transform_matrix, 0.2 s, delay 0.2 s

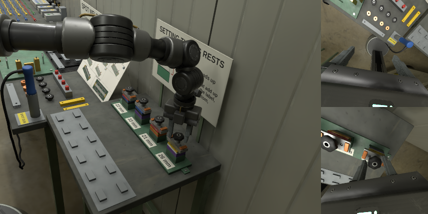R 532 -646 105, 0 0 -100, 28 -96 0, 45. L 352 160 350, 0 0 -100, 0 -100 0, 110. Base. Camera -126 -1008 683, 70 48 -53, 61 -79 10
right matrix: 0.959 0.284 -0.003 0.532 0.284 -0.959 0.002 -0.646 -0.003 -0.003 -1.000 0.105; gripper: 0.045
left matrix: 1.000 0.001 -0.001 0.352 0.001 -1.000 0.000 0.160 -0.001 0.000 -1.000 0.350; gripper: 0.110
base: 0.000 0.000 0.000

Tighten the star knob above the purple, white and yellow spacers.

right matrix: 0.384 0.923 -0.003 0.532 0.923 -0.384 0.001 -0.647 0.000 -0.003 -1.000 0.105
left matrix: 1.000 0.000 0.000 0.352 0.000 -1.000 0.000 0.160 0.000 0.000 -1.000 0.350
